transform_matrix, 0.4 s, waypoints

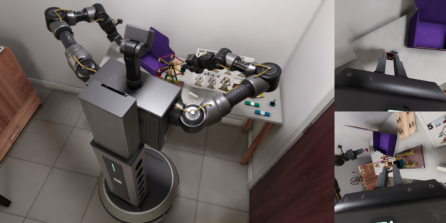R 493 -36 204, 18 73 -66, 19 -68 -71, 14. L 545 447 125, 35 -15 -93, -40 -92 0, 21. Base. Camera -501 -404 1174, 54 25 -80, 47 -88 5
right matrix: 0.964 0.194 0.183 0.493 -0.002 -0.681 0.732 -0.036 0.267 -0.706 -0.656 0.204; gripper: 0.014
left matrix: 0.846 -0.403 0.348 0.545 -0.374 -0.915 -0.152 0.447 0.380 -0.002 -0.925 0.125; gripper: 0.021
base: 0.000 0.000 0.000

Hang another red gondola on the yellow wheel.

right gripper: 0.012
left matrix: 0.853 -0.394 0.343 0.511 -0.365 -0.919 -0.147 0.338 0.373 0.001 -0.928 0.221; gripper: 0.018
